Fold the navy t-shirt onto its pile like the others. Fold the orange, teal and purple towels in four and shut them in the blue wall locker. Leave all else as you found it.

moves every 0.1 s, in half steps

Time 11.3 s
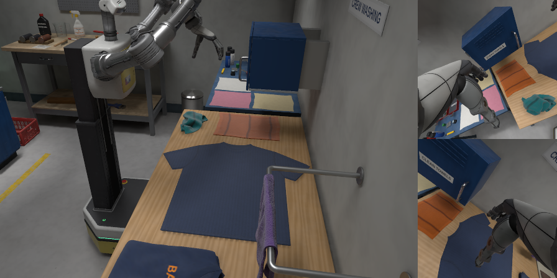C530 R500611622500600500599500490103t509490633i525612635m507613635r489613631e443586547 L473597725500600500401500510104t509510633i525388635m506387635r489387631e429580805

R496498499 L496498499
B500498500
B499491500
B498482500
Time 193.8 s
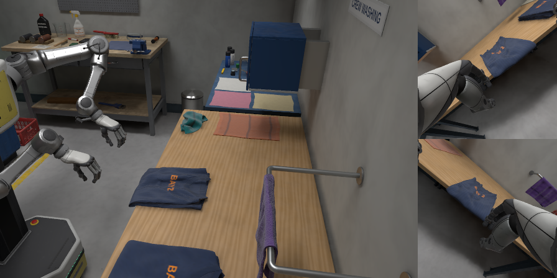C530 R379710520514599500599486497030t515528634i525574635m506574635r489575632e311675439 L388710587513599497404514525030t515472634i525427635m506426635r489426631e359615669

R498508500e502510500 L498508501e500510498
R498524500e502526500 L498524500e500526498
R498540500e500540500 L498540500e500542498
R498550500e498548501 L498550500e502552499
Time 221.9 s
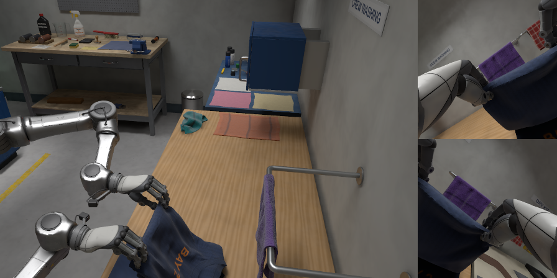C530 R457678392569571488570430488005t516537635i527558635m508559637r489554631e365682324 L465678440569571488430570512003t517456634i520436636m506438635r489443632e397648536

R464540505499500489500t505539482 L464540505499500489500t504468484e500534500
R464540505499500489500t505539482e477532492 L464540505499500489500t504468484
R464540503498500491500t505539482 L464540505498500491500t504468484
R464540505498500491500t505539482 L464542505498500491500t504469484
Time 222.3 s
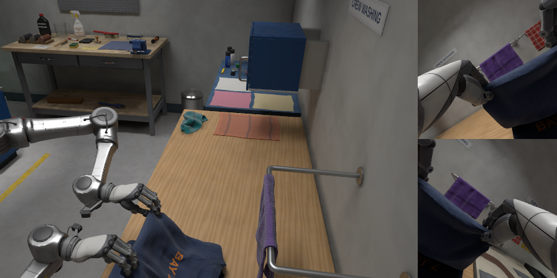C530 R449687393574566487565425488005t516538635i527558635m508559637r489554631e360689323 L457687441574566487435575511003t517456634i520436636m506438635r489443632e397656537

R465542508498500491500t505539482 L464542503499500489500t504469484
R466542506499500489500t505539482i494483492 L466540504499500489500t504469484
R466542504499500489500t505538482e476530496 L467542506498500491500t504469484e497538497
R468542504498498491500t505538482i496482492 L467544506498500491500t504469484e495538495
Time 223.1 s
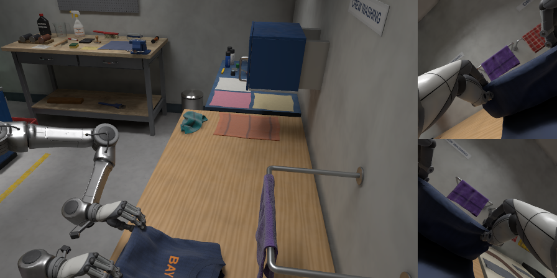C530 R436706395583554486554416491005t516538635i526558635m508560638r489554631e349704323 L444705443583555486446584509003t518456634i520436636m506438635r489443632e394674536

R470544505498500491500t505539482e480526505 L470544505498500491500t504469484e492538492
R470544505498500491500t505539482e481522503 L469546507498500491500t504469484e492536492
R472544505498500491500t505539482e480524505 L472544505498500491500t504469484e490538491
R472546505498500491500t505538482e480524507 L472546505498500491500t504469484e487540493
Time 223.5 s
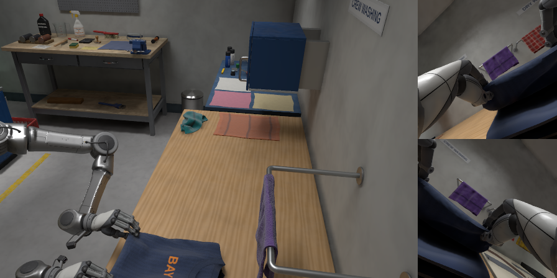C530 R430715396586549485548413492005t516538635i527559635m508560638r489554631e344710324 L438715444586549485452587508003t518456634i520436636m506438635r489443632e392682534

R474542504500500494500t505538482 L474542504500500494500t504469484e490534491
R476536504500500494500t505538482 L477536502500500494500t504469484
R483526504499500496500t505538482 L483526504499500496500t504469484
R489518501499500498500t505538482 L489516503t504469484
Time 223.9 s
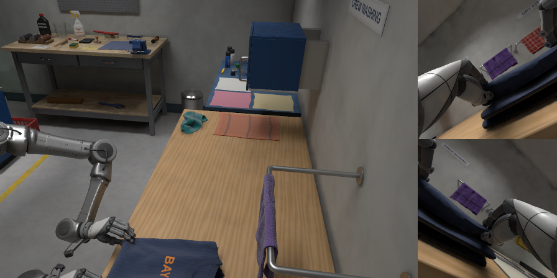C530 R426723397588544485544410492005t516538635i527559635m508560638r489554631e340714325 L434723445588544485456590508003t518456634i520436636m506438635r489442632e390689533

R494508500t505538482 L494508500500500498500t504469484
Rt505538482 Lt504469484
Rt505538483 Lt504469484
Rt505538483 L498498501t504469484
Rt505538483 Lt504469484
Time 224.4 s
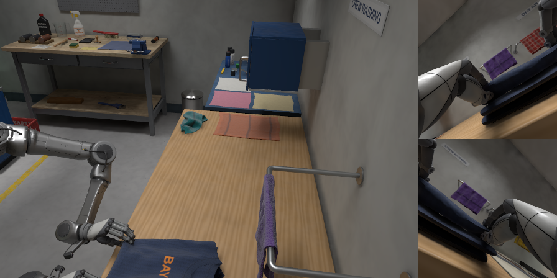C530 R425724397588544485544410492005t516538635i527559635m508560638r489554631e340715325 L433724445589544485457590508003t518456634i520436636m506438635r489442632e389690533

Rt505538482m497483492 Lt504469484
Rt505538482 Lt504469484
Rt505538482 Lt504469484
Rt505538482i495481491 Lt504469484
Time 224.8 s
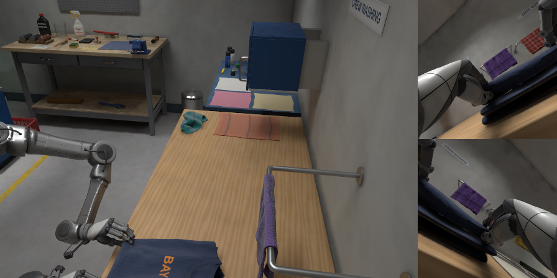C530 R425724397588544485544410492005t516538635i527559635m504560638r489554631e340715325 L433724445589544485457590508003t518456634i520436636m506438635r489442632e389690533

Rt505539482 Lt504469484
Rt505539482i493482492 Lt504469484
Rt505539482i490485493 Lt504469484
Rt505539482i492483493 Lt504469484
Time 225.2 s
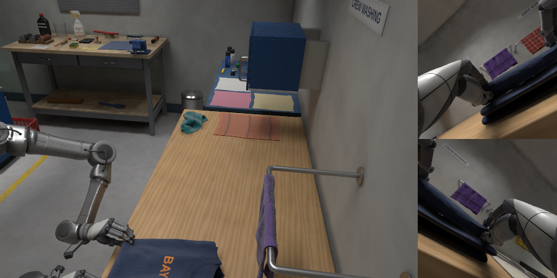C530 R425724397588544485544410492004t517539635i525560636m504559638r489553630e340715325 L433724445589544485457590508003t518456634i520436636m506438635r489442632e389690533

Rt505538482i496480491 Lt504469484
Rt505538482r500498499 Lt504469484
Rt505539482 Lt504469484
Rt505539482i490484493 Lt504469484
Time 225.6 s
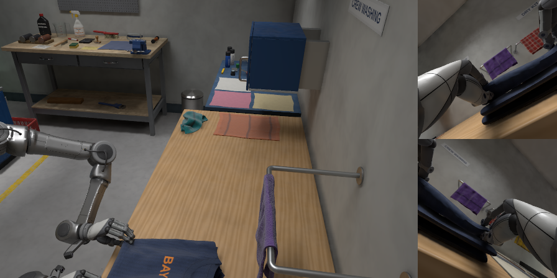C530 R425724397588544485543410492003t516539635i531557635m504560638r488553630e340715325 L433724445589544485457590508003t518456634i520436636m506438635r489442632e389690533

Rt505539482 Lt504469484
Rt505539482i491483492 Lt504469484
Rt505538482i494480491 Lt504469484
Rt505537482i496479490 Lt504469484
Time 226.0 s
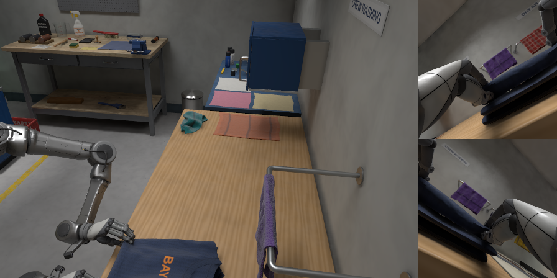C530 R425724397588544485543410493003t517540635i522561636m504559638r489551630e340715325 L433724445589544485457590508003t518456634i520436636m506438635r489442632e389690533

Rt505537482 Lt504469484
Rt505537482 Lt504469484
R498498501500500498500t504531486i491486493m502488493r500502500 Lt503475488i502521492m500507496r500499500
Rt501512495i493497498m502501497r500510501 L498496500t500493496i504507497m500499498r500492500
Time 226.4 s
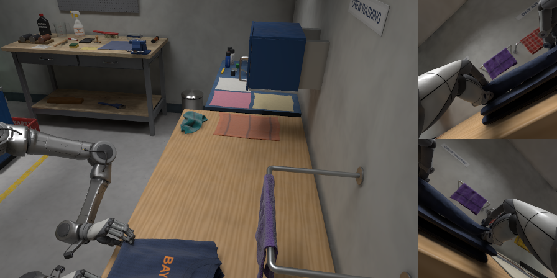C530 R425724397589543485543410492002t517540635i528559636m505560638r489553630e340715325 L433724445589544485457590508003t518456634i522436637m507437635r489441632e389690533

R496498499t499493499i496510500m502510498r500513501 L498496500499500498500t498511500i503494499m500492500r500486500
R496496499499500498500t498488500i499513500m501511498r500517501 L498496501t497515501i502491499m500491500r500489499
R498494500t498487500i498513500m501512499r500513501 L498496501t497516501i501490499m500491500r500491499
Rt498487500m500506500 L498494500500500498500t498510501i501495500m500496500r500496500
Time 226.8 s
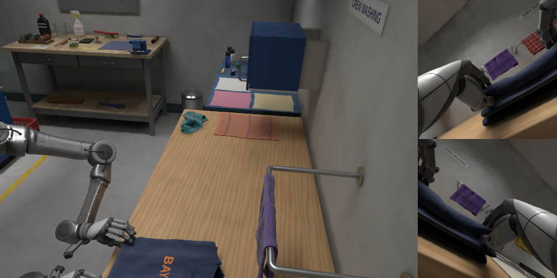C530 R425723397589542484542409493023t516533634i525573636m507573635r488571631e340715325 L433723445589543485458590507025t516468633i525427635m507427635r489427631e389690533

R498498501500500498500t498489500i499502500m500502500 Lt499508501
R498498501t498490500i500499500 L498498500499500498500t499507501i500501500
R498498500499500498500t498490501m500499500 L498498501499500498500i500501500r500501500
R498498500 L498498501500500498500
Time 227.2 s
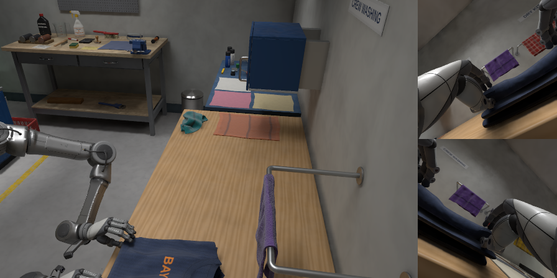C530 R425723397590541484540409493028t515529633i524573636m507573635r488573631e340715325 L433723445590541484459591507028t515472634i525427635m507427635r489426632e389690533

R494498500 L496498501500500498500
R492500500500500498500 L494498500
R487500501t499493502 L487500503
R481500503 L481498503500500498500
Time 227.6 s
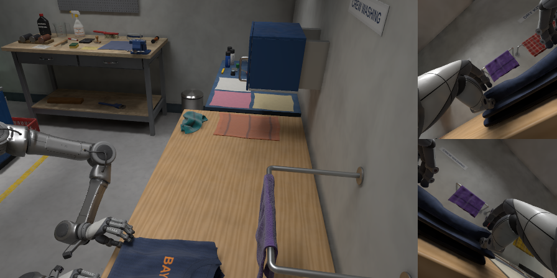C530 R423723397590540484539408493029t515528634i524573635m507573635r488573631e339715325 L431723445590541484460591507029t515472634i525427635m507427635r489427632e389691533

R472500505499500498500e494502499 L472498503e483524510
R467500506t499494501e494504499 L468498504499500498500e473536516
R463500507499500498500e490508500 L465498508499500496500e468540519
R461498507t499496501e488510499 L463496507t500499500e468538519
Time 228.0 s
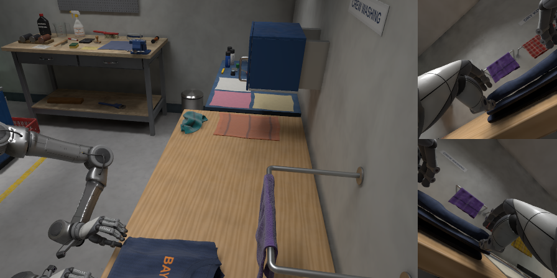C530 R416723399591538484538408494034t514522635i524573635m507573635r488573631e337716325 L425722446591539484462592507032t514475634i525427635m507427635r489427632e384697536

R461492507501500502500t501503500e486508499 L459492506500500502500t501497500e468534521
R461488507502500509500t501506499e486506497 L459488506502500509500t501496500e475522518
R457482508502500515500t501506499e486504497 L457482508502500515500e485506517
R455474507503500519500e488506497 L455476507503500519500e485506517
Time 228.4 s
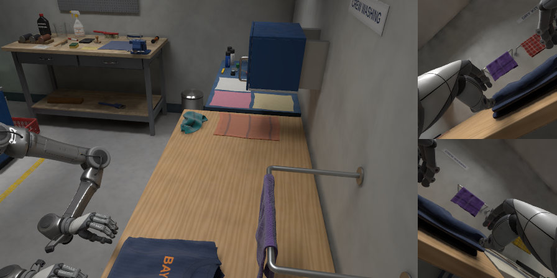C530 R408720400587546485546411492029t515528634i524573635m507573635r488573631e334718324 L416720448587546485454589508028t515471634i525427635m507427635r489427632e379702540

R457470508503500519500e492506500 L457470506503500519500e477516517
R461468507504500517500e497506505 L461468507502500517500e480516514
R470474505503500513500 L469474507501500513500e486512507
R479484503500500508500 L479484503502500507500e489512503
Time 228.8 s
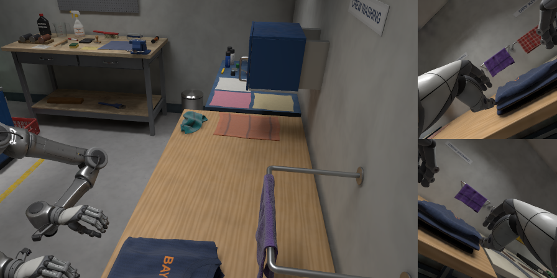C530 R400715401581557486556418490028t515528634i524573635m507573635r488573631e333719325 L408715449581557486444582510028t515471634i525427635m507427635r489427632e375705543

R489492501 L489492501501500502500e491510502
R496496501
L498498500
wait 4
R498500501 L498500500
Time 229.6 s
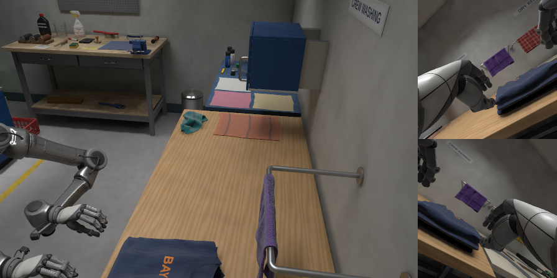C530 R399714401581557486556418491028t515528634i524573635m507573635r488573631e333720325 L407714449581557486444582510028t515471634i525427635m507427635r489427632e374706543

hold
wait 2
R498496500 L498496501
R498488500e500488500 L498488501e500488502
R498478500e500478500 L498478500e500476500
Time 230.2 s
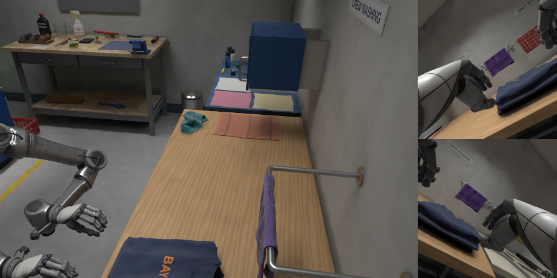C530 R399714402581557486556418491028t515528634i524573635m507573635r488573631e333719325 L407713449581557486444582510028t515471634i525427635m507427635r489427632e374706543

R498468500e500468500 L498468500e500468500
R498462500e502464500 L498462500e500464500
R498452501e504460501 L498452500e502458500
R498448501e503458503 L498448500e502456500
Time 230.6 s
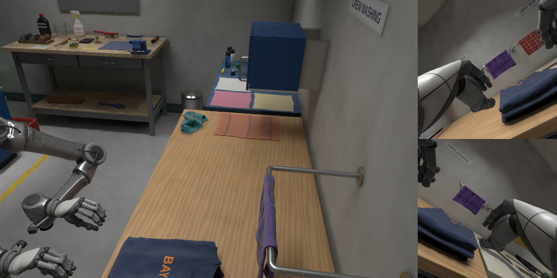C530 R399705402581557486556418491028t515528634i524573635m507573635r488573631e333712326 L407705449581557486444582510028t515471634i525427635m507427635r489427632e374698543

R498452500e502456500 L498452501e500456500
R498456500e502458500 L498456501e500456500
R498460500e500460500 L498460500e500458500
R498460500e500460500 L498460500e500460500
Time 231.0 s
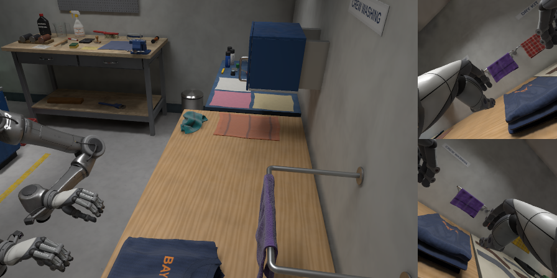C530 R399696402581557486556418491028t515528634i524573635m507573635r488573631e334703326 L407696449581557486444582510028t515471634i525427635m507427635r489427632e374689543

R498460500e500460500 L498460500e500460500
R498458501e502458500 L498458500e500458500
R498460501e502458500 L498458500e500458500
R498460500e500458500 L498460501e500458502
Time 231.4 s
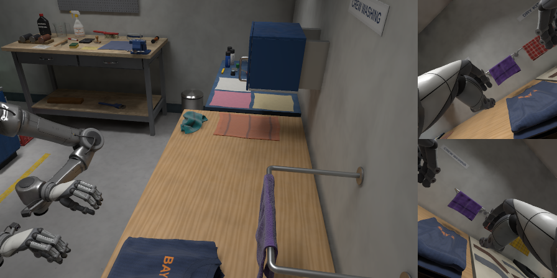C530 R399687402581557486556418491028t515528634i524573635m507573635r488573631e334694326 L407687449581557486444582510028t515471634i525427635m507427635r489427632e374680543

R498458500e500458500 L498458501e500458502
R498458500e502458500 L498458500e500458500
R498456501e502458500 L498456500e502458500
R498458500e502458500 L498458500e502458500
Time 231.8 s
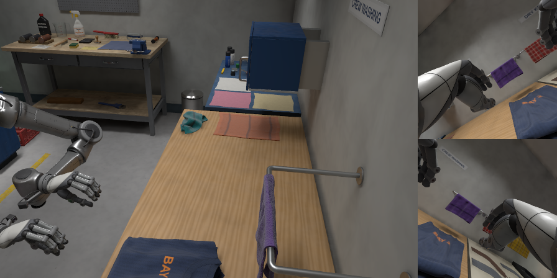C530 R399678402581557486556418491028t515528634i524573635m507573635r488573631e334685326 L407678449581557486444582510028t515471634i525427635m507427635r489427632e374672543

R498460500e500460500 L498460501e500458500
R498460500e500460500 L498460501e500460500
R498460501e502460500 L498460500e500460500
R498460501e502460500 L498460500e500460500
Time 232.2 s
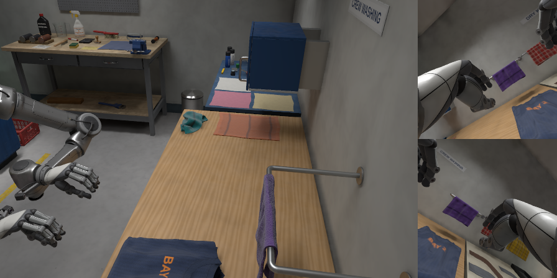C530 R399670402581557486556418491028t515528634i524573635m507573635r488573631e334677326 L408670449581557486444582510028t515471634i525427635m507427635r489427632e374663543

R498460500e500460500 L498460500e500460500
R498458500e500460500 L498458500e500458500
R498458500e500458500 L498460500e500458500
R498456501e502456500 L496458501e500456500
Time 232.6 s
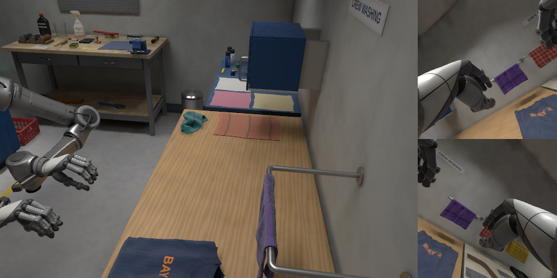C530 R400661402581557486556418491028t515528634i524573635m507573635r488573631e333668326 L408661449581557486444582510028t515471634i525427635m507427635r489427632e374654543

R498458501e502456500 L496456501e500456500
R496460499e500456500 L498458500e500456500
R496468499e497458497 L498468500e498460501
R498478500e498470500 L498480500e498470501
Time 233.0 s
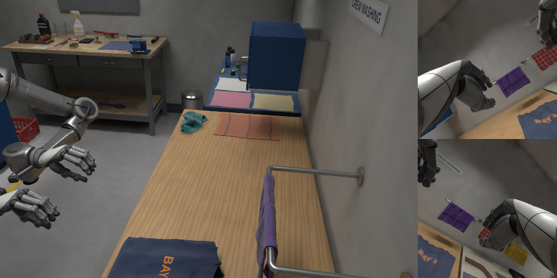C530 R399653402581557486556418491028t515528634i524573635m507573635r488573631e333659326 L407653449581557486444582510028t515471634i525427635m507427635r489427632e374646543

R498488500e500486500 L498488500e500484500
Re502496500
hold
hold
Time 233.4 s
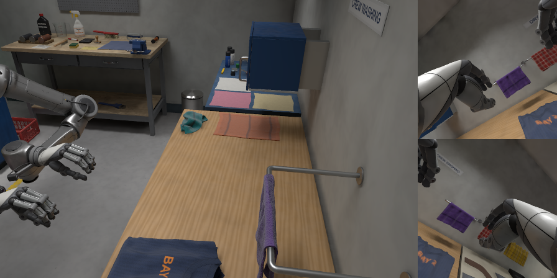C530 R400652401581557486556418491028t515528634i524573635m507573635r488573631e333657325 L408652449581557486444582510028t515471634i525427635m507427635r489427632e374644543

hold
B501500500
L498498501 B505502500
B514504499
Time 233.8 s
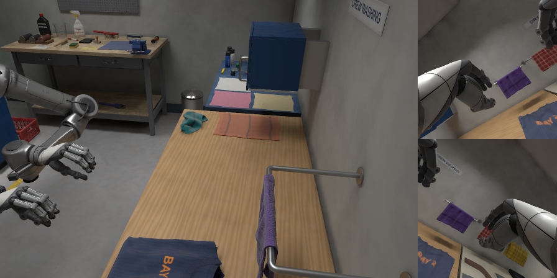C530 R400652402581557486556418491028t515528634i524573635m507573635r488573631e334657326 L408652449581557486444582510028t515471634i525427635m507427635r489427632e374644543

B524507498
B533510498
B540513498
B546515498
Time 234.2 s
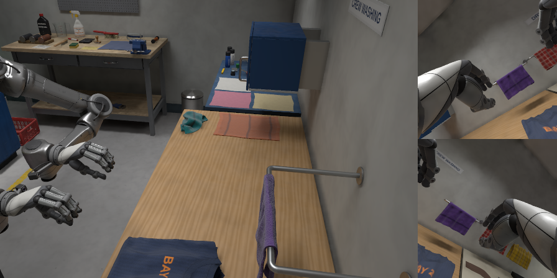C530 R416652403581557486556418490028t515528634i524573635m507573635r488573631e347657327 L425652451581557486444582510028t515471634i525427635m507427635r489427632e388644545

B551516497
B554517497
B555517497
B555517497
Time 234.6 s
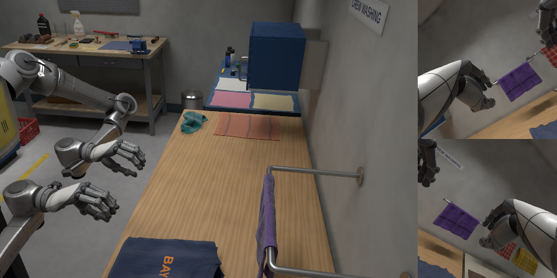C530 R440652406581557485556418490028t515528634i524573635m507573635r488573631e369657331 L449652454581557485444582511028t515471634i525427635m507427635r489427632e413644548

B553516497
B549515498
B543514498
B537512498
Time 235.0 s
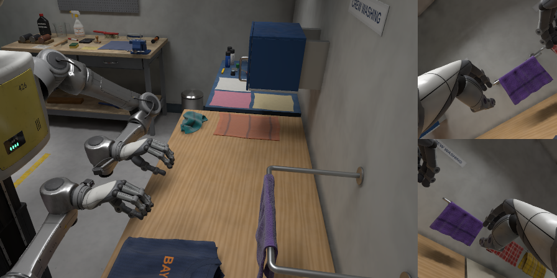C530 R461652409580557484556418489028t515528634i524573635m507573635r488573631e390657334 L470652456580557484444582511028t515471634i525427635m507427635r489427632e435644551

B528509498
B520506499
B510503500
hold
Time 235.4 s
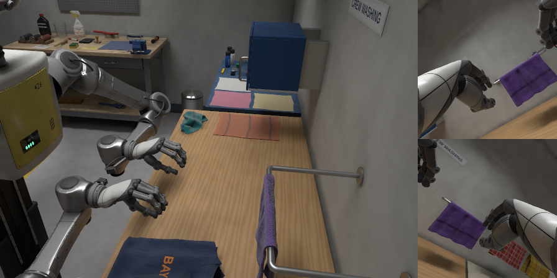C530 R468652410580557484556418489028t515528634i524573635m507573635r488573631e399657335 L477652457580557484444582511028t515471634i525427635m507427635r489427632e445644552

hold
hold
hold
hold
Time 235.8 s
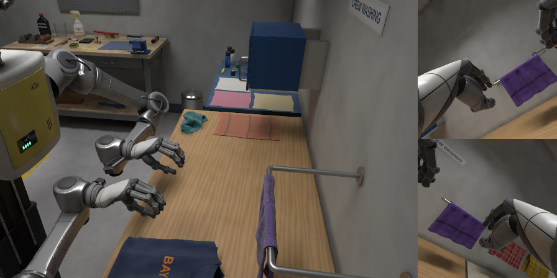C530 R467652410581557484556418489028t515528634i524573635m507573635r488573631e399657335 L476652457580557484444582511028t515471634i525427635m507427635r489427632e445644552

hold
hold
hold
R503490497501500504500t500498500i500502500m500502500r500503500 L503492497t500502500i500498500m500498500r500498500
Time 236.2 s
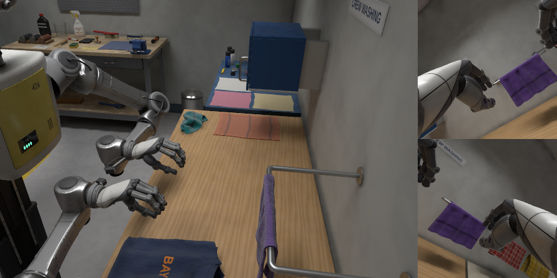C530 R468652410580557484556418489028t515528634i524573635m507573635r488573631e399657335 L477652457580557484444582511028t515471634i525427635m507427635r489427632e445644552

R516480492502500509500t499495500i500505500m500506500r500506500 L514484493501500504500t499506500i500494500m500495500r500494500
R535466484502500517500t499492500i500508500m500509500r500509500 L531472485502498509500t499509500i500491500m500492500r500491500
R549454475504498524500t498490500i500510500m500510500r500510500e539456483 L545460478502498509500t498510500i500490500m500490500r500489500e534470480
R561444470507498531500t498489500i500511500m500511500r500511500e551440478 L558452475501498511500t498511499i500489500m500489500r500489500e541460477
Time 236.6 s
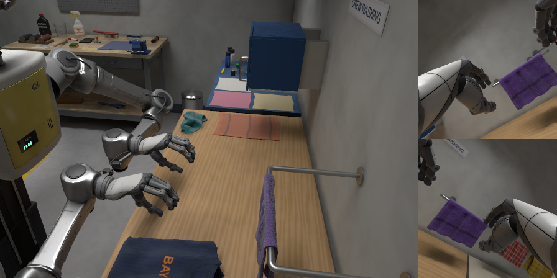C530 R476645406571569486568428487048t513519634i525583636m507583635r488584631e404652333 L485646454577562486439578512048t513481634i525417635m507417635r489416632e449640549

R568440466506498534500t499491500i500508500r500508500e555432479 L563450472503498513500i500492500m500492500r500492500e541458475
R572442467505498536500i500505500e554428481 L563452472502498515500t499505500m500495500e540458473
R574448469505498536500e551426484 L565456473502498515500e538458472
R574456469507498537500e547428487 L565462473503498513500e533462473
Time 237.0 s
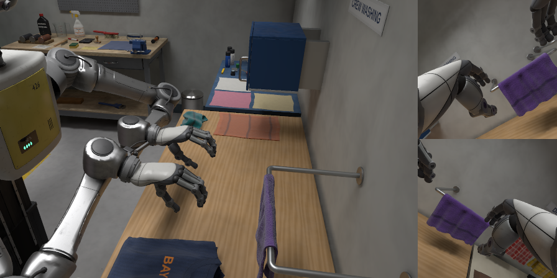C530 R492635399550586491585449486061t512512634i525589636m507589635r488590631e416637329 L499637448570571488430571512061t512488634i525411635m507410635r489410632e458631544

R576462468507498537500 L565468473501498513500e530464472
R578470468507498537500 L564476475501498513500e525466473
R580478470507498537500 L564482475502498515500e523470473
R581486473505498536500 L564490477502498515500e519476472
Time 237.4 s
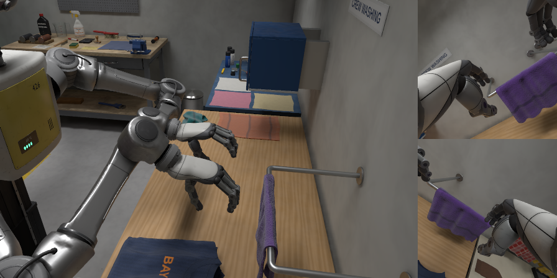C530 R508631392523597496596476486061t512512634i525589636m507589635r488590631e425623329 L513633442561578491423562512061t512488634i525411635m507410635r489410632e463624538

R583492473506500534500 L564494477501498513500e519476474
R583500473506500534500 L565498479501500513500e517476473
R583506473505500536500 L565504479502500515500e515478473
R585510474505500536500 L563508481502500515500e514482470
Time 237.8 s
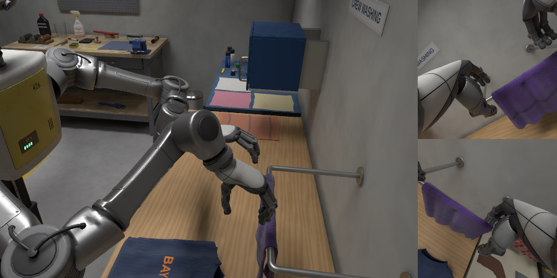C530 R525632387495600500599505486061t512512634i525590636m507589635r488590631e435612335 L527634437552585493416553513061t512488634i525411635m507410635r489410632e467619532

R584516476506500534500 L561512480501500513500e514482470
R578522478505500530500 L556514483501500513500e512488470
R566522482504502526500 L547514485500500510500e507496471
R547518487502502517500 L531512491500500506500e505496479
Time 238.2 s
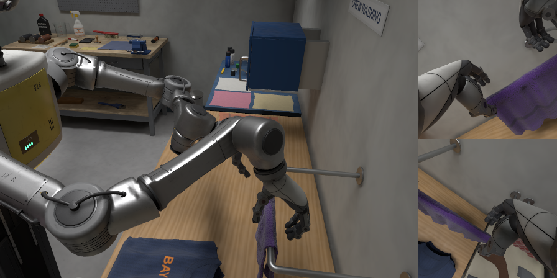C530 R540637382472596505595528486061t512512634i525590636m507589635r488590631e447603350 L539638433544589494412545513061t512488634i525411635m507410635r489410632e470616526

R526510494500500510500 L517508496501500504500
R509504496499500504500 L504502499
L498498500
hold
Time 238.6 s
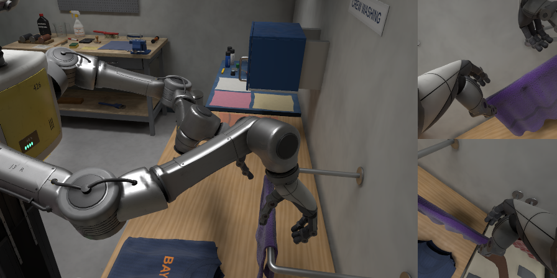C530 R543637382469595505594531486061t512512634i525590636m507589635r488590631e450600357 L540638433543590494411544513061t512488634i525411635m507410635r489410632e470615524

R496500501
R496502501t500503500i500499500m500498500r500498500 L500502500t500497500i500502500m500502500r500502500
R491514502t501506500i500495500m500495500r500495500 L504512501t501494500i500505500m500505500r500505500
R487526503m500495500 L508524500i500505500
